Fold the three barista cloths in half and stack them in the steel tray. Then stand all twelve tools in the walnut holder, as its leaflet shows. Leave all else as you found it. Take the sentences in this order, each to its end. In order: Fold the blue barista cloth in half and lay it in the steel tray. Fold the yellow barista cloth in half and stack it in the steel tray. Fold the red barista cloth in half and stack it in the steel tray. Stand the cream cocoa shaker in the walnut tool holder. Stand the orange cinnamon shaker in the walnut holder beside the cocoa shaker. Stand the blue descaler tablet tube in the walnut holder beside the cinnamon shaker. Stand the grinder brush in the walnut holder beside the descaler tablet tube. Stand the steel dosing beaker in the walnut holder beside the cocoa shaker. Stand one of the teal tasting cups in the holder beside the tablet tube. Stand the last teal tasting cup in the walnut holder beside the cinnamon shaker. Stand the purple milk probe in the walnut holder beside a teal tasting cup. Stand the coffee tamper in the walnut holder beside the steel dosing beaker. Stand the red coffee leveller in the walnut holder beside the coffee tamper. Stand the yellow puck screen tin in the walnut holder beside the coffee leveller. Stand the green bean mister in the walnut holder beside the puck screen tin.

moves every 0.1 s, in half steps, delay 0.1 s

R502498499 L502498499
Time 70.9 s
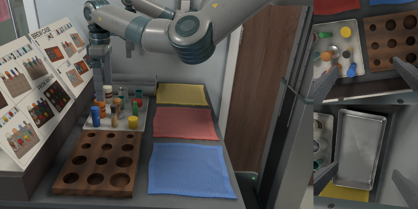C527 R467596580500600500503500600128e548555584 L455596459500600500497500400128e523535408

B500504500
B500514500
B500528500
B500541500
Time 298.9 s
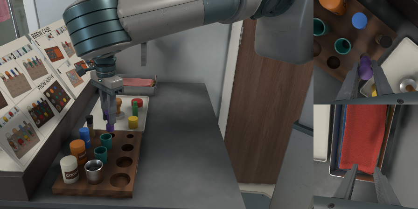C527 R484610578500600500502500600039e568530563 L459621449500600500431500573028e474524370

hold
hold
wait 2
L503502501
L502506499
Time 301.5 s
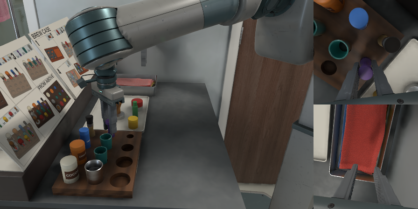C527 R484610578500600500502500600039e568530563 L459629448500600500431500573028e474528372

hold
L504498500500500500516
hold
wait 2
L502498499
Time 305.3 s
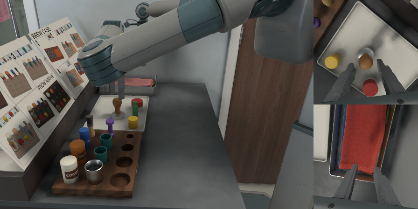C527 R484610578500600500502500600039e568530564 L460617494500600500431500573054e467552409

L503512501
L503512501
L503512501
L503512501
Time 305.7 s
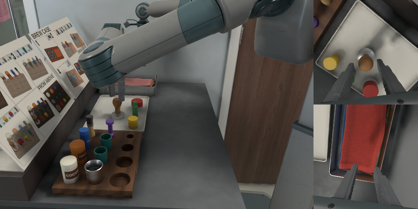C527 R484610578500600500502500600039e568530564 L460620494500600500431500573054e468553409

L502512499
L502512499
L502512499
L503512501
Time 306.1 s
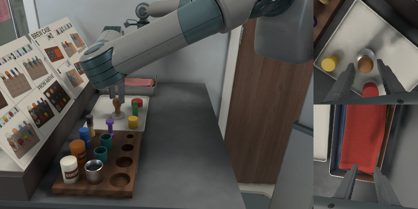C527 R484609578500600500502500600039e568530564 L460622494500600500431500573054e468554409

L503512501
L503512501
L502512499
L504512498
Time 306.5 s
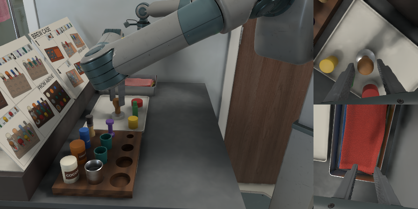C527 R484610578500600500502500600039e568530564 L460625494500600500431500573054e468555409

L504512498
L504512498
L502512499
L503512501
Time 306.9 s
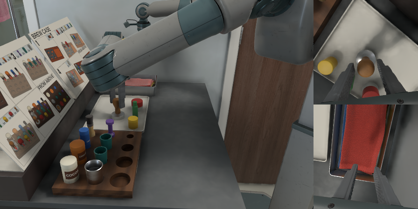C527 R484609578500600500502500600039e568530564 L460627494500600500431500573054e469556409

L503512501
L503512501
L503512501
L504512498
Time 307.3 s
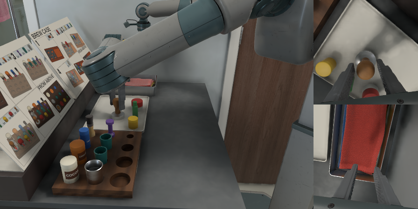C527 R484610578500600500502500600039e568530564 L460629494500600500431500573054e469557409

L504510498
hold
hold
hold
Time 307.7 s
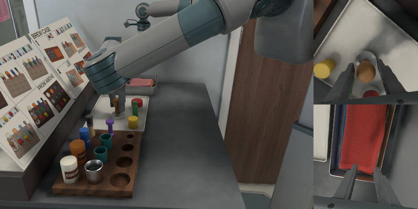C527 R484609578500600500502500600039e568530564 L460631494500600500431500573054e470558409

hold
L503498501500500500460
L503498501500500500460
L503498501500500500462
hold
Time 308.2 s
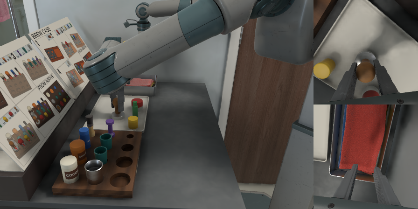C527 R484609578500600500502500600039e568530564 L460631494500600500431500573038e470558409

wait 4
L503482501
L502462499
L502434499
L505416493
L518416467
